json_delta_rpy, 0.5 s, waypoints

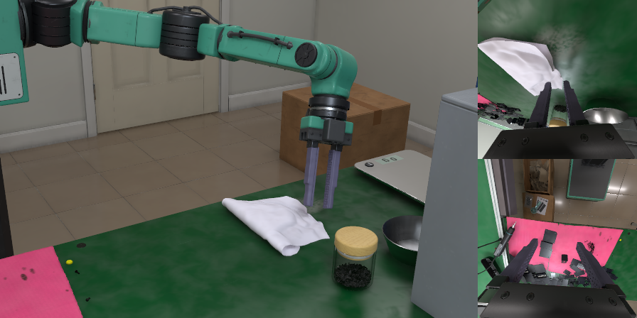R 397 -281 267, 0 0 -100, 0 100 0, 80. L 551 477 42, 33 -33 -89, 32 92 -22, 25. Camera 1280 -154 523, -77 50 -39, 53 84 2

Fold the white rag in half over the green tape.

{"right": {"position": {"x": 0.4, "y": 0.0, "z": -0.1}}, "left": {"position": {"x": 41.4, "y": -30.7, "z": 5.1}, "rotation": {"roll": 7.6, "pitch": -13.6, "yaw": -20.8}, "grip": 0.52}}
